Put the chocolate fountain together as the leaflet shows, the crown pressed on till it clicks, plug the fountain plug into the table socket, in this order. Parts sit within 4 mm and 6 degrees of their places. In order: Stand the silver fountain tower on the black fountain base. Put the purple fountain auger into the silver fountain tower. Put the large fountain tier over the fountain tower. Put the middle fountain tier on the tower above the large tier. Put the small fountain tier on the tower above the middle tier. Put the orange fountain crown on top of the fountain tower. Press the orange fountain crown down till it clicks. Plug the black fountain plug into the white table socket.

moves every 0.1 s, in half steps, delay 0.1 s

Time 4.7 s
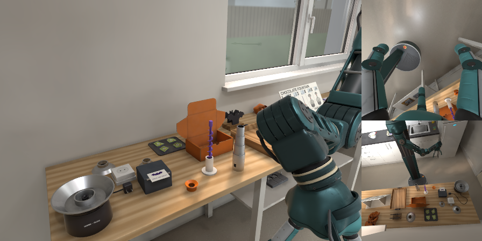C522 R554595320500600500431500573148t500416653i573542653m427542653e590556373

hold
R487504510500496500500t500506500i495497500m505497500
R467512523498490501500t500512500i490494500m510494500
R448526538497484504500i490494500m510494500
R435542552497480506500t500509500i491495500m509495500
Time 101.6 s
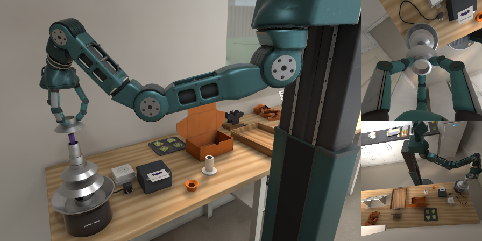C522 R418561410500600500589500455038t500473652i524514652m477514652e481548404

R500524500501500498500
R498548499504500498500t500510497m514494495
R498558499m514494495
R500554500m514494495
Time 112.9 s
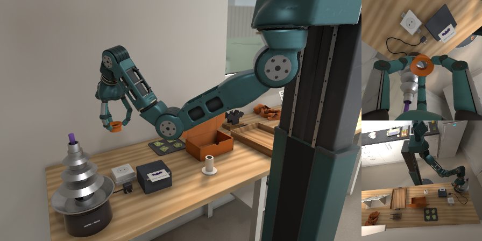C522 R438577444501600500571499430048t500468652i528516652m471517652e493572423

R440430443500482503500
R444434436500480503500
R448440429499480502500
R454450421499480502500
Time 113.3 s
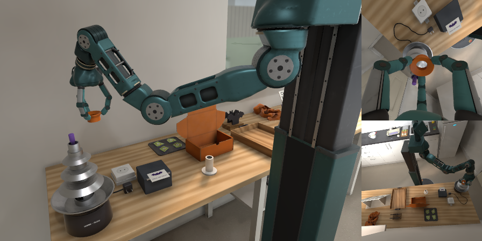C522 R426562431501600500581500441048t500468652i528516652m471517652e484556416

R463472418500480503500
R471498420502482501500
R483516437500486500500
R491524461500492500500
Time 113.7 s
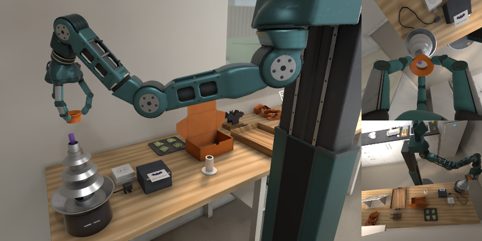C522 R418558414500600500588500453048t500468652i528516652m471517652e481547407

R496518483
R498506496499500502500
R502500501
hold
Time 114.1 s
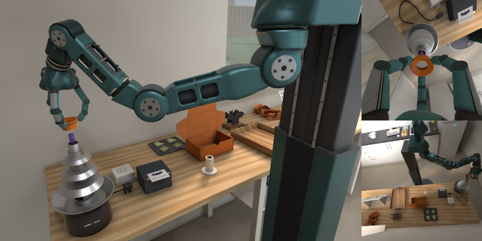C522 R417561410500600500589500455048t500468652i528516652m471517652e481549404

hold
hold
R500520500
R499542502502500501500
R499552502
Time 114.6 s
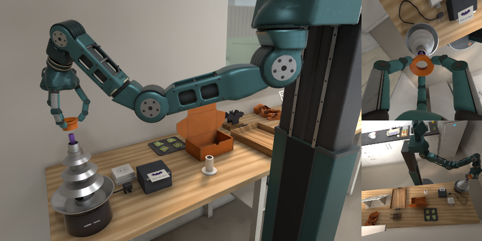C522 R418563410500600500589500455048t500468652i528516652m471517652e482550404

R500548500
R501538498
R500528500
R500524500
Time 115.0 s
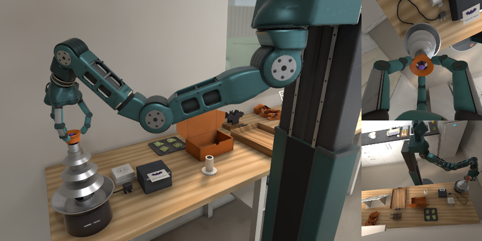C522 R417573410499600501589501455048t500468652i528516652m471517652e484558404

R500520500
R500512500
hold
hold
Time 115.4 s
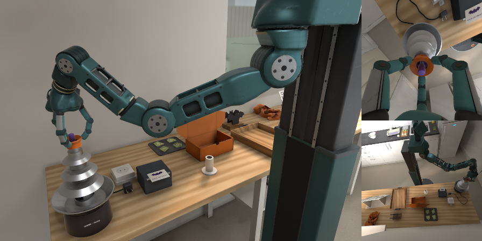C522 R417577410499600501589501455048t500468652i528516652m471517652e485560404

hold
R500500500
Rt500510497i488493496m512492496
Rt500503499i496497499m504497499
Rt500499500i501500500m499500500
Rt500499500
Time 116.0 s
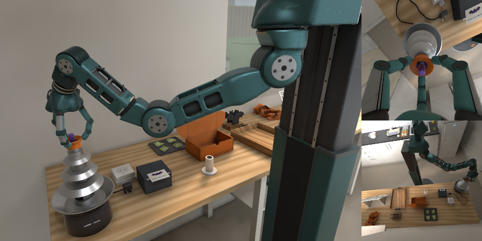C522 R417577410499600501589501455050t500467652i529516652m470517652e485560404

Rt500498500i501501500m499501500
Rt500498500i502501500m498501500
Rt500495500i504502500m496502500
Ri504502500
Rm498501500
hold
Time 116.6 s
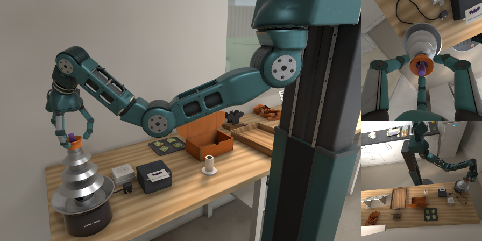C522 R417577410499600501589501455061t500462652i533519652m466520652e485560404

R501498498
R501490498
R501480498t500503500i498499500m502499500
R500476500t500508500i493496500m507496500
R500482500t500512500i490494500m510494500
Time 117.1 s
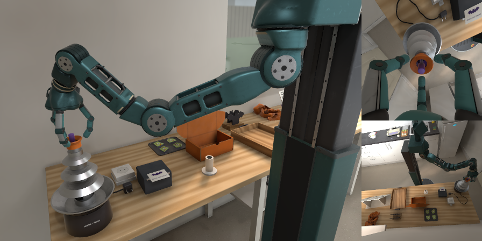C522 R417575410499600501589501455061t500461652i534519652m466520652e485559404

R500490500t500511500i490494500m510494500
Rt500502499i497498499m503498499
Rt500506498i491495497m509495497
Rt500504500i496498500m503498500
